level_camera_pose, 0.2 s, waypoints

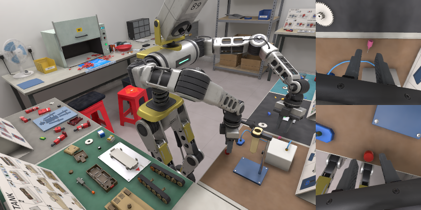R 269 624 654, 0 100 0, -20 1 -98, 42. L 543 607 735, -14 98 -10, 58 0 -82, 26. Base. Camera 669, -4 51 86, 100 8 0
R567656414500600500480501402042 L636652434486598490558500418026 B500500500

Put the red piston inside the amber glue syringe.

R567661414500600500480500402042 L636652434486599490557500418026
